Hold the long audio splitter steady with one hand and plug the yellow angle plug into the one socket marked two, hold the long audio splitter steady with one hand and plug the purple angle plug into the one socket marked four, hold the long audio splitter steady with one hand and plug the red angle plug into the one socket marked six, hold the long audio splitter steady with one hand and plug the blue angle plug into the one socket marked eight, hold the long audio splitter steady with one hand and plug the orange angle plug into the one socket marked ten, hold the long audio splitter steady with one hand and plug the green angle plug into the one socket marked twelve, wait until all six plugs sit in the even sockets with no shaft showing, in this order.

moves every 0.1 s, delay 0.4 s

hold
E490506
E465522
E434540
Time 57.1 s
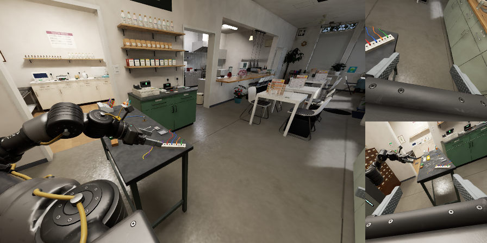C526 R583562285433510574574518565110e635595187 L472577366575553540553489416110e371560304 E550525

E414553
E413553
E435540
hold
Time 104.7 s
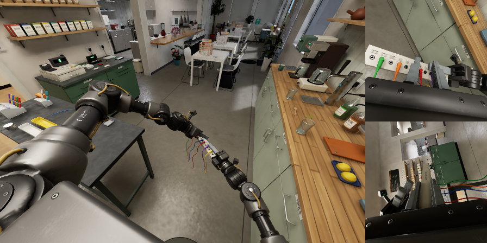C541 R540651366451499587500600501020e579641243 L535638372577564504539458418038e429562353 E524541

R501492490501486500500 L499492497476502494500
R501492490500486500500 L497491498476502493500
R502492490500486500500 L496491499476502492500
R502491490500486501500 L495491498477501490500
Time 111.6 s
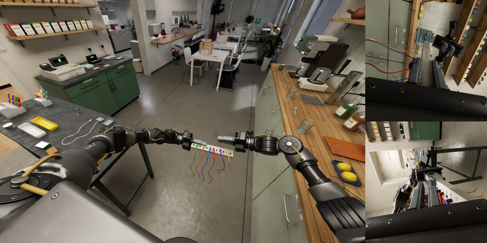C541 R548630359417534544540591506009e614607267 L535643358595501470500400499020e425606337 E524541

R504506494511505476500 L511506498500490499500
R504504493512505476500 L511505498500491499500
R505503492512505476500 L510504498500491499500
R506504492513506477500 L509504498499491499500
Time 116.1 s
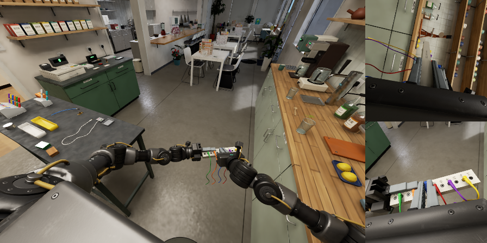C541 R553641352494550587600501506006e616617255 L547651357600500508500400500020e426619327 E524541

R497499499500492500500
R493499499500485500500
R491499498500480500500
R491501498499480500500
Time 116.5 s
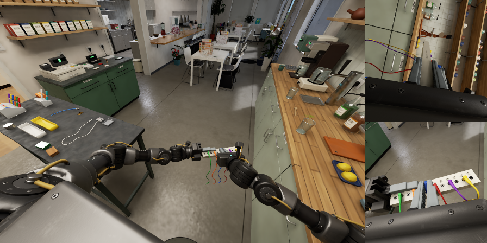C541 R553641352494550587600501507006e616617255 L547650357600500508500400500020e426619327 E524541

R495501498499485500500
R497502499499491500500
R499502499
R500503500
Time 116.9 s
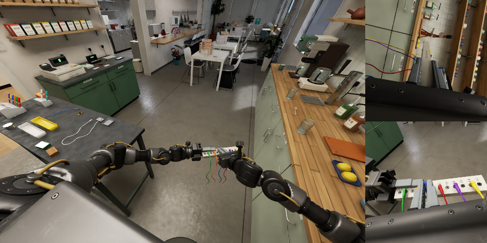C541 R550641352474549583596500530006e621613254 L547650357600500508500400500020e426619327 E524541

R500505500
R500507499501500501500
R500507499
R500507499
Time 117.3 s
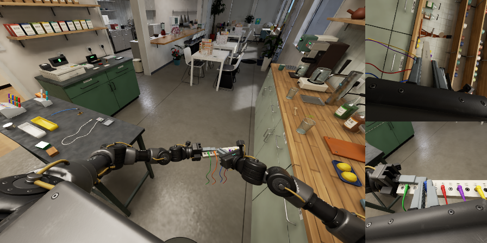C541 R549641351468550580593501537006e622611254 L547650357600500508500400500020e426619327 E524541

R500505499
R500504499
hold
hold
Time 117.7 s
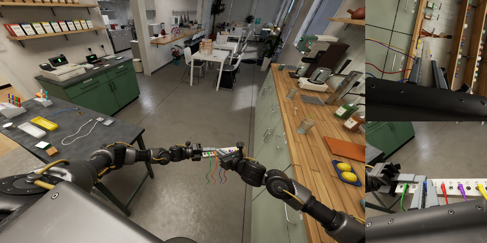C541 R549644351467549581593501537006e622613252 L547651357600501508501400500020e426619327 E524541

R500500500499500499510
R500499500499500499504
L500498500
hold
R500499500
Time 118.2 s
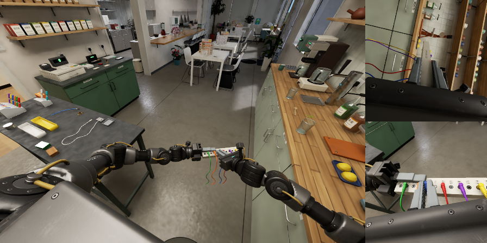C541 R549644351467549581593501537006e622613252 L547651356600500508500400500020e426619327 E524541

hold
hold
hold
hold
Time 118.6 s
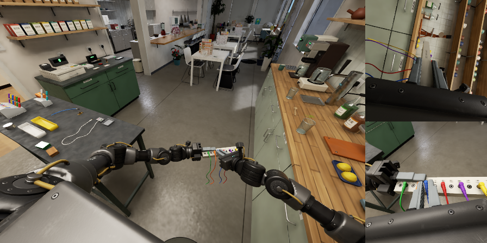C541 R549644351467550580593501537010e622613253 L547650357600500508500400500020e426619327 E524541

hold
R501492498500502500500
R501486497500505500500
R497487500500509501500
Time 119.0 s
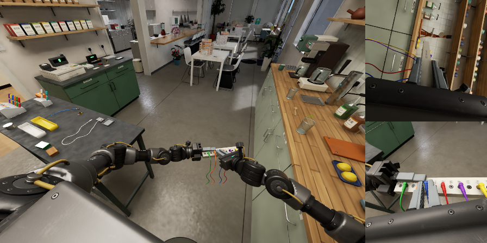C541 R549644351467550580593501537010e622613253 L547650357600500508500400500020e426619327 E524541

R492495504499512503500
R489499506499514504500
R490500506499514504500
R494504502499510502500
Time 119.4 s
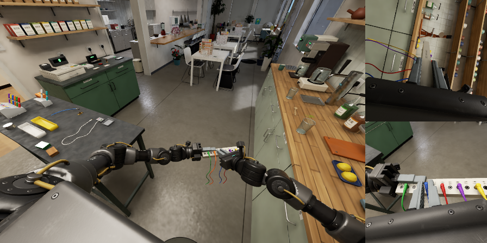C541 R550641351471550582594501533010e621613253 L547650357600500508500400500020e426619327 E524541

R498507499500504501500
R500511498501501502500
R501513498502500503500
R501516497501500503500
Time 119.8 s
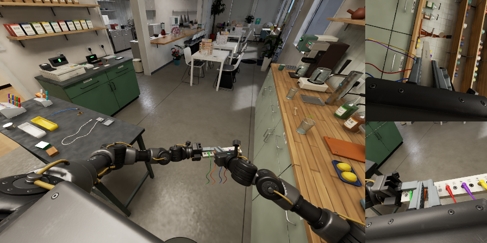C541 R546640353484550585599506515010e614618256 L547650357600500508500400500020e426619327 E524541

R500516497500500502500
R500514498499500501500
hold
hold
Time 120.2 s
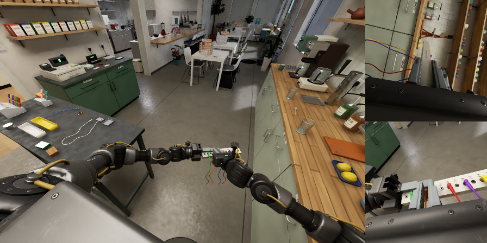C541 R546643353484548586599508513010e613619255 L547652357600502508502400500020e426619328 E524541

hold
hold
R499500499496500497500
R499491500495500495500
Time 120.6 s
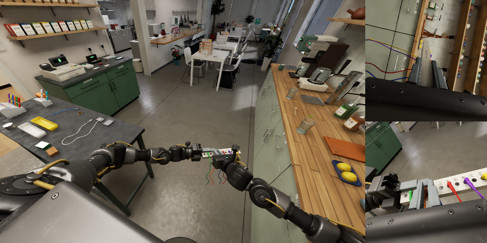C541 R546645353483545588599510513010e613620253 L547652357600503508503400499020e426619328 E524541

R497491497497503493500
R495497493498506493500
R495500493499505496500
hold
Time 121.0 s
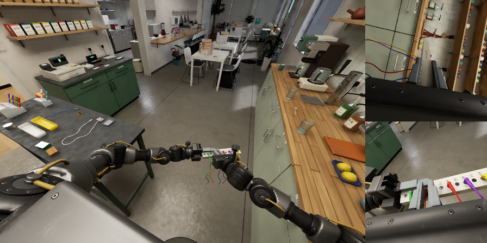C541 R546643353485547587599508513010e613619255 L547650357600501508501400499020e426619328 E524541

R500500499500501500500
hold
hold
hold
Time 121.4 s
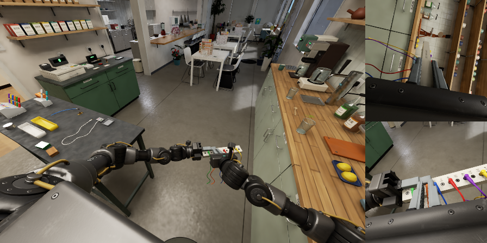C541 R545642351494550586600501507010e611618258 L547650357600499508499400500020e426619327 E524541

hold
hold
R501504500
R501507500
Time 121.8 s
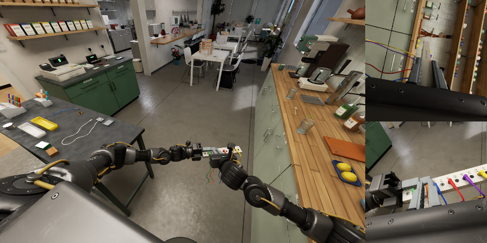C541 R544642351494550586600501506010e611618258 L547650357600500508500400500020e426619327 E524541

R501508499
R500506499
R500504499
R500502500
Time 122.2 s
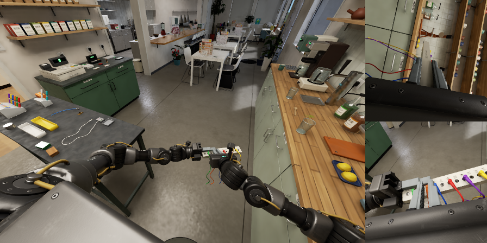C541 R545642351494550586600501506010e611618258 L547650357600500508500400500020e426619327 E524541

R500501500
hold
R500500500500500499490
hold
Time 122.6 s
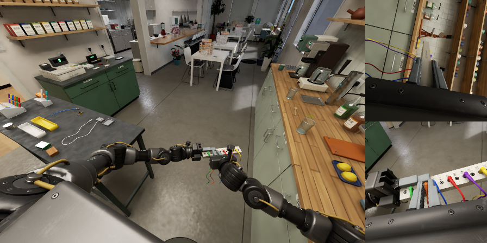C541 R545645351494550586600501506010e611618258 L547651357600500508500400500020e426619327 E524541

R500500500500500500500
hold
hold
hold
hold
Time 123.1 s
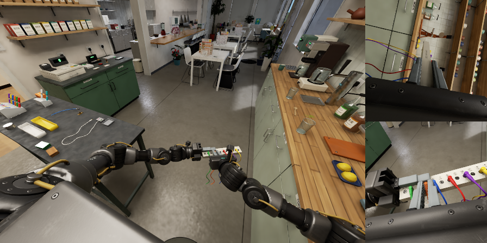C541 R545645351494550586600500506006e611618258 L547650357600500508500400500020e426619327 E524541

R500497500
R500493500500500499500
R500491501
R500490500
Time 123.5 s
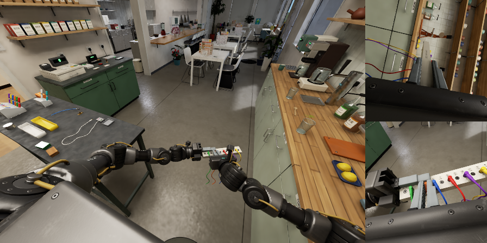C541 R545645351494550586600501506006e611618258 L547651357600500508500400500020e426619327 E524541

R500489500501500501500
R500489499
hold
R500499499
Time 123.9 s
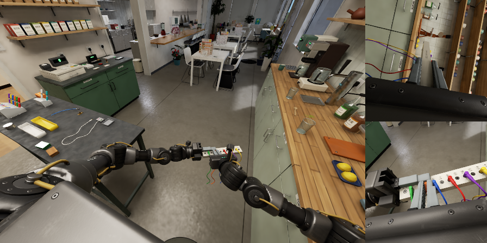C541 R545644351495551586600499506006e611618258 L547649357600499508499400500020e426619327 E524541

hold
hold
hold
R499500499500499500500
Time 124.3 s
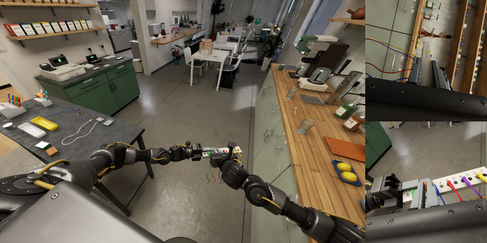C541 R545640351494550586600500506006e611618259 L547650357600500508500400500020e426619327 E524541

R495500499500492500500
R491500498500485501500
R490500498500481501500
R491500498500481501500
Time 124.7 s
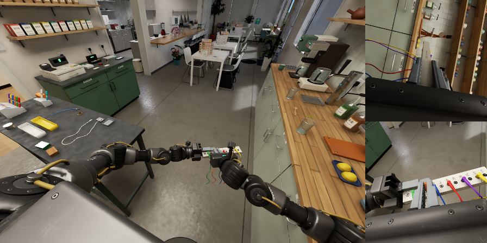C541 R545640351494550586600500506006e611618259 L547650357600500508500400500020e426619327 E524541

R495501498500486500500
R498501499500491500500
R499502499
R500503500
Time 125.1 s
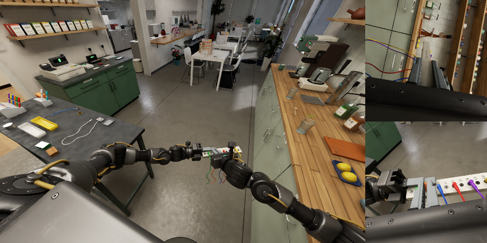C541 R542640351480550584597500523006e614617256 L547650357600500508500400500020e426619327 E524541

R499505499
R499506499
R500507499
R500508499
